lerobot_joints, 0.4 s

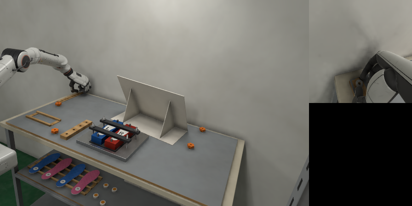R joints -18 63 47 -52 54 73, 912 200 17, 17 18 -97, 72 -69 0, 12, tips 24 43 154, 24 91 157, 9 62 105, -14 57 93, -31 56 84. Torso joints 501. Base. Camera -339 -911 683, 85 36 -39, 43 -90 11
{"j1.pos": -18.4, "j2.pos": 63.0, "j3.pos": 46.5, "j4.pos": -51.7, "j5.pos": 54.0, "j6.pos": 73.1, "grip.pos": 9, "thumb_x.pos": 23.9, "thumb_y.pos": 42.8, "thumb_z.pos": 154.4, "index_x.pos": 24.5, "index_y.pos": 90.5, "index_z.pos": 157.0, "middle_x.pos": 9.1, "middle_y.pos": 62.1, "middle_z.pos": 105.1, "ring_x.pos": -13.8, "ring_y.pos": 57.1, "ring_z.pos": 93.4, "little_x.pos": -30.6, "little_y.pos": 55.5, "little_z.pos": 84.3, "t1.pos": 501.2, "forward.pos": 0.0, "left.pos": 0.0, "turn_left.pos": 0.0}

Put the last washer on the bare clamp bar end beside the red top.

{"j1.pos": -18.4, "j2.pos": 63.0, "j3.pos": 46.6, "j4.pos": -51.8, "j5.pos": 54.0, "j6.pos": 73.2, "grip.pos": 4, "thumb_x.pos": 24.9, "thumb_y.pos": 47.8, "thumb_z.pos": 154.4, "index_x.pos": 25.5, "index_y.pos": 85.0, "index_z.pos": 156.4, "middle_x.pos": 9.1, "middle_y.pos": 62.3, "middle_z.pos": 105.4, "ring_x.pos": -13.9, "ring_y.pos": 57.1, "ring_z.pos": 92.5, "little_x.pos": -30.4, "little_y.pos": 55.4, "little_z.pos": 84.3, "t1.pos": 501.2, "forward.pos": 0.0, "left.pos": -0.2, "turn_left.pos": 0.0}
